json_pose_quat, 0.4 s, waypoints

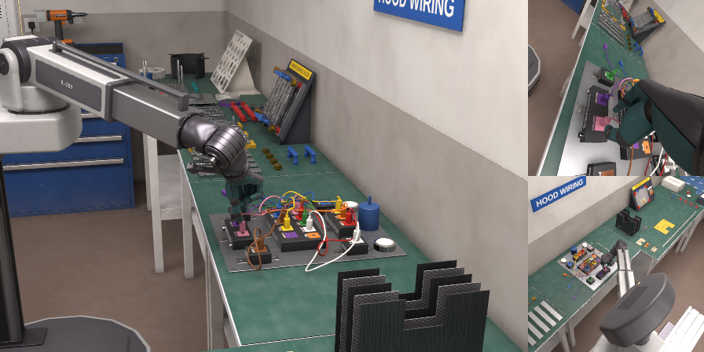R 552 -379 81, 9 -2 -100, 37 93 1, 13, tips 15 26 122, 15 70 123, 6 38 91, -8 32 78, -19 32 71. Base. Camera 382 -1828 678, 14 93 -33, 99 -15 0
{"arm": {"position": [0.552, -0.379, 0.081], "rotation": [0.047, 0.187, 0.981, -0.002], "gripper": 0.013, "thumb": [0.015, 0.026, 0.122], "index": [0.015, 0.070, 0.123], "middle": [0.006, 0.038, 0.091], "ring": [-0.008, 0.032, 0.078], "little": [-0.019, 0.032, 0.071]}, "base": [0.000, 0.000, 0.000]}

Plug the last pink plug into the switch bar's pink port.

{"arm": {"position": [0.553, -0.380, 0.091], "gripper": 0.012, "thumb": [0.014, 0.026, 0.121], "middle": [0.006, 0.036, 0.087], "ring": [-0.009, 0.032, 0.078], "little": [-0.018, 0.032, 0.071]}}
